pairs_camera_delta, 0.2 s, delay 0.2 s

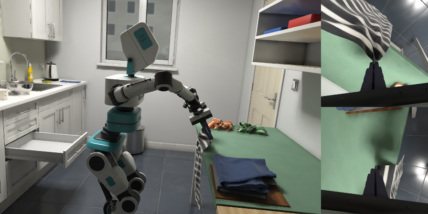R 299 182 1529, 44 88 15, -89 42 15, 2. L 316 126 1802, 44 88 16, -59 16 79, 3. Base. Camera 1353, 7 -98 -20

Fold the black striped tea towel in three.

R: position x=+10 y=+5 z=+1 rotation rx=+0.0 ry=-0.1 rz=+0.2 grip=-2 | L: position x=+10 y=+5 z=+0 rotation rx=+0.1 ry=+0.0 rz=+0.1 grip=-3 | base forward=+0 left=+0 turn_left=+0.0
